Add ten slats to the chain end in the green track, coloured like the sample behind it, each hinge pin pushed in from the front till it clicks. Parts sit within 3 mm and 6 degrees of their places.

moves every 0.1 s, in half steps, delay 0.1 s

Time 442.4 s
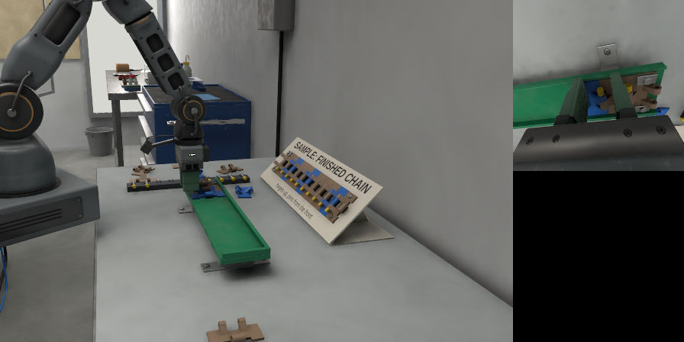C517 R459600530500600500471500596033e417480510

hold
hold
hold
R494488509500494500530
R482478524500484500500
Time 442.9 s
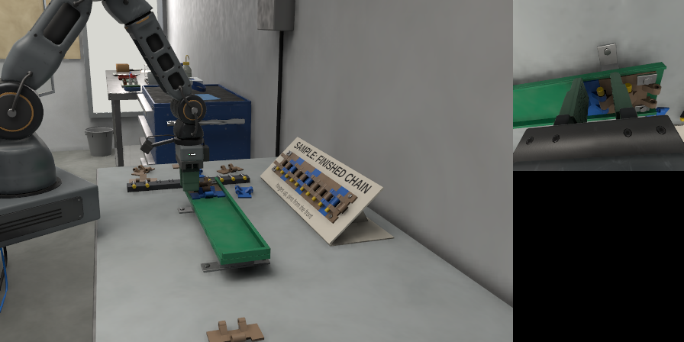C517 R459600530500600500471500596033e417480510

R463478553500464500500
R446488579500444500500
R435498593500434500500
R430502597500430500500
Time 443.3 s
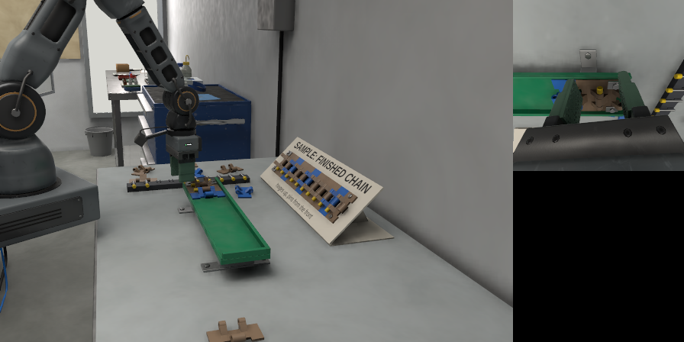C517 R452596541500600500449500586055e411477513

R428508598501430502500
R429512600501430502500
R429516600501430502500
R429520600501430502500
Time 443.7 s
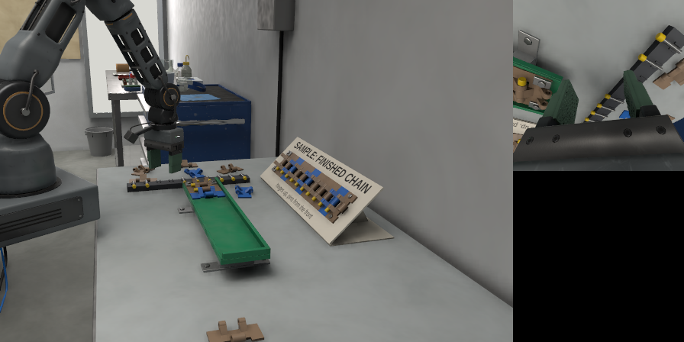C517 R437597561500600500413500550063e405479523

R431524596501432502500
R435528591500434500500
R445532577500444500500
R456534560501458502500
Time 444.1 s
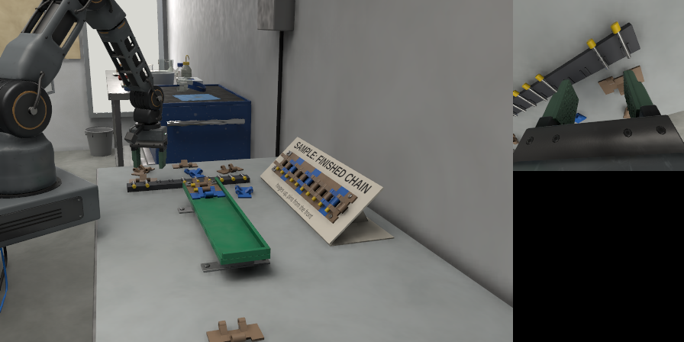C517 R423602581500600499400500502063e400485536

R475532538503474501500
R489528519503486501500
R496516508
R498506501
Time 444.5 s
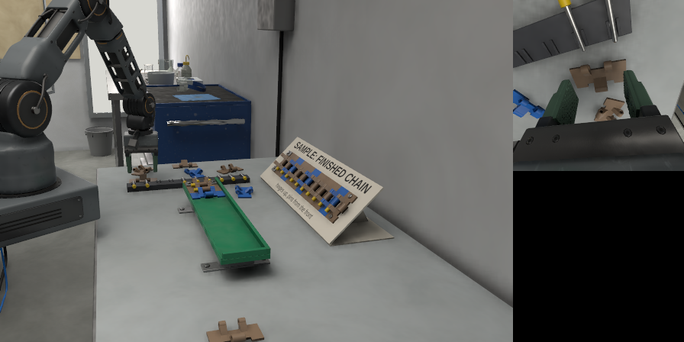C517 R417608591500600500402500479063e398491544

hold
hold
R502514499500500500494
R503528498500502500490
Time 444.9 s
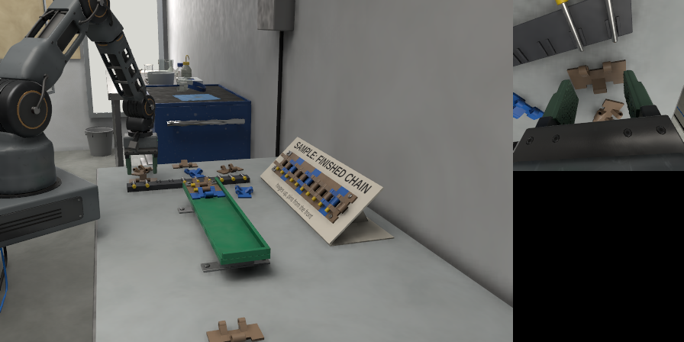C517 R416609591500600500402500479063e398491544

R503528498
R502520499500500500460
R500510500500500500460
R500504500500500500460
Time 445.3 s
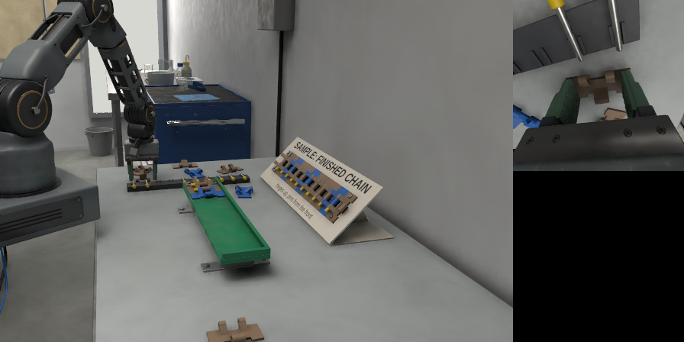C517 R417614590500600500402500480053e399494546

R500500500500500500460
R500500500500500500490
R500500500500500500490
R500496500500500500490
R501476497500504500500
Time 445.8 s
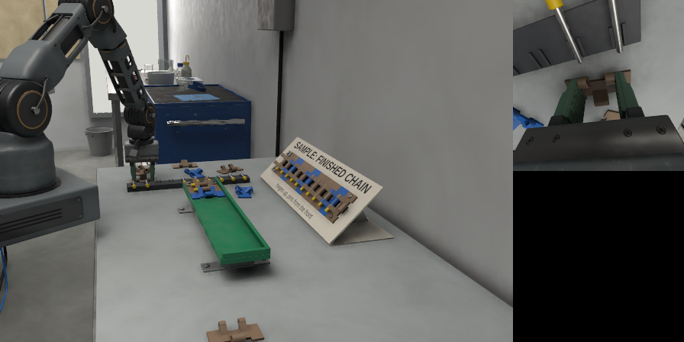C517 R417615590500600500402500480042e399495547

R508454490500512500500
R526432466500538500500
R545420441500566500500
R559430423500590500500
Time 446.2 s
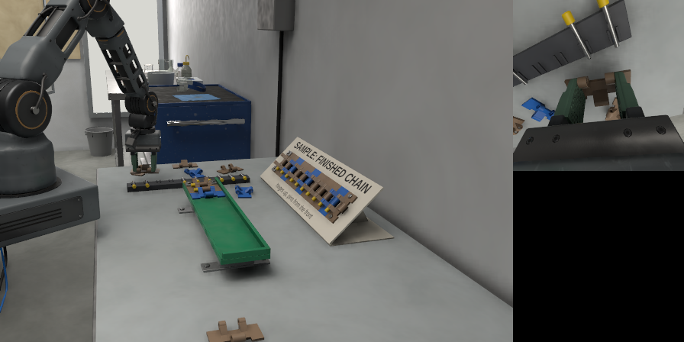C517 R420604586500600500400500499042e399488541

R567448413498602501500
R572466409497608499500
R573474407497608499500
R571482408499608498500
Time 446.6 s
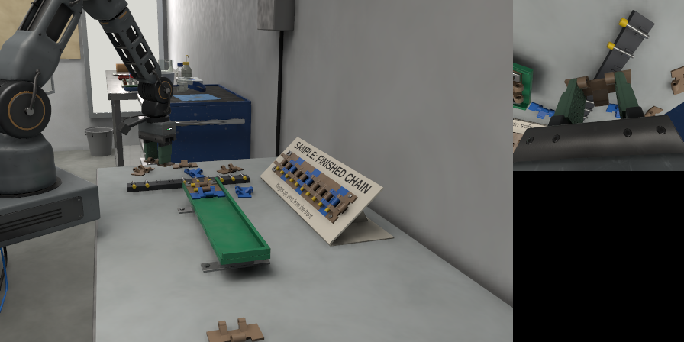C517 R435593567500600500426500567042e402479526

R571488408500608500500
R571494408500610500500
R573498407497610499500
R573502407497608499500
